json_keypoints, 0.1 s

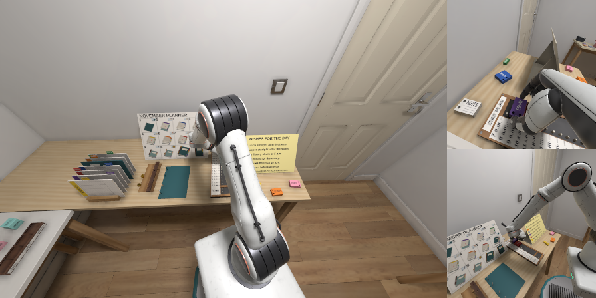R 646 -124 48, 39 -15 -91, -33 -94 1, 34, tips 21 29 177, 22 103 178, 9 64 89, -14 61 80, -31 59 73. Base. Camera 16 127 782, 64 -25 -73, -37 -93 0
{"arm": {"points": [599.4, -105.8, 157.2, 654.9, -98.6, 47.7, 637.0, -149.0, 48.4], "thumb": [21.1, 28.9, 176.6], "index": [21.7, 103.4, 178.1], "middle": [9.0, 64.1, 89.4], "ring": [-14.4, 60.7, 80.0], "little": [-31.2, 59.0, 72.7]}, "base": [0.0, 0.0, 0.000]}

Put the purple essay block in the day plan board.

{"arm": {"points": [598.3, -104.8, 153.4, 651.4, -104.6, 44.0, 638.5, -141.0, 44.5], "thumb": [22.1, 37.9, 175.6], "index": [22.6, 93.5, 176.1], "middle": [9.0, 64.1, 89.9], "ring": [-14.2, 60.4, 79.5], "little": [-30.5, 59.0, 72.7]}}
